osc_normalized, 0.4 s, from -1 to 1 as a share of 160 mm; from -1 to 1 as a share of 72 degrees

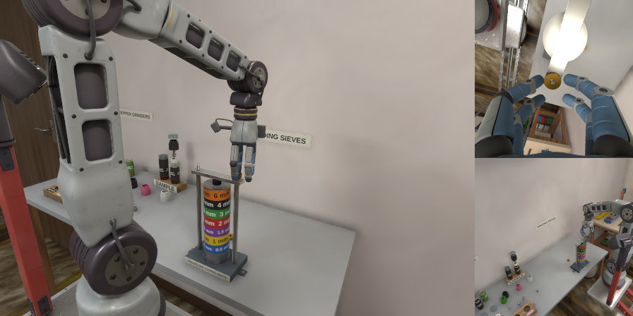R 612 -96 325, 0 0 -100, 94 34 0, 30, tips 18 -23 146, 18 23 147, -18 22 147, -18 -23 146. Base. Camera 6 -414 599, 83 46 -32, 49 -87 3

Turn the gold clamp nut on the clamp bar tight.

[0.064, 0.074, 0.001, 0.006, -0.004, 0.701, 0.52, 0.000, 0.000, 0.000, 0.000, 0.000, 0.000, 0.000, 0.000, 0.000, 0.000, 0.000, 0.000, 0.000, 0.000, 0.000]
